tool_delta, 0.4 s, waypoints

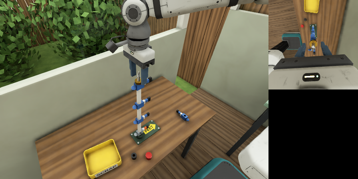R 6 322 416, 0 100 0, -59 0 81, 54. Camera 751, -2 68 73, 100 3 0

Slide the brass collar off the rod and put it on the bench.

R500500512500500501446
